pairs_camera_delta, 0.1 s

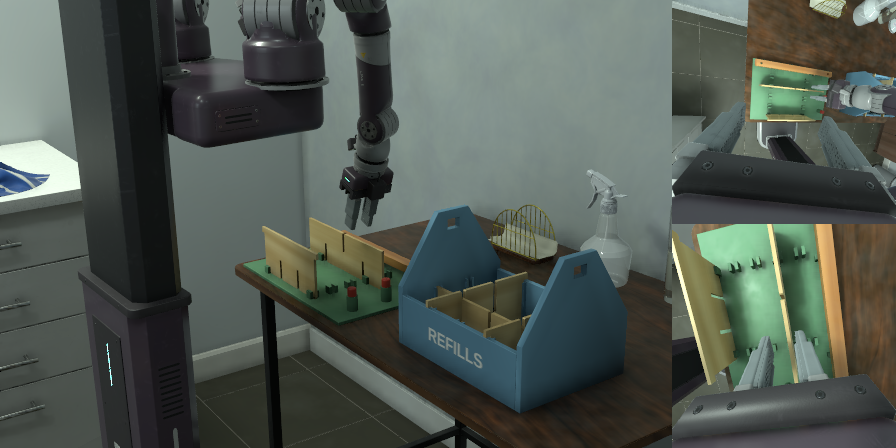R 47 -8 1870, -15 82 55, 85 -18 50, 30. L -120 -351 1952, 41 89 18, 43 -2 -90, 94. Base. Camera 701, -3 -95 -30

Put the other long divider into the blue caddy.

R: position x=-12 y=+8 z=+29 rotation rx=+0.6 ry=+0.1 rz=+0.0 | L: position x=+0 y=+0 z=+0 rotation rx=-0.1 ry=+0.0 rz=+0.0 | base forward=+0 left=+0 turn_left=+0.0
